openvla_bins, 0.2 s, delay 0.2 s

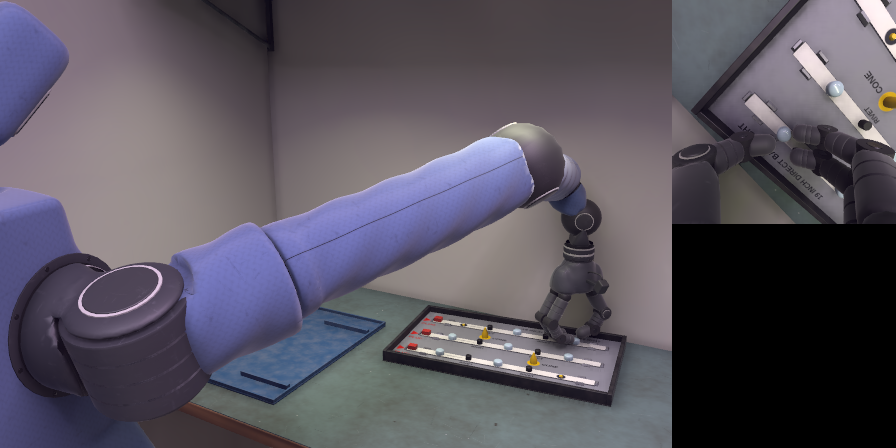R 498 241 1415, 3 97 26, -96 9 -25, 17, tips 0 -21 158, 15 19 160, -15 18 160. Base. Camera 635, -3 -97 -26

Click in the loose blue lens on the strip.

125 124 124 128 128 128 28 128 128 128 128 128 128 128 128 128 128 128 128
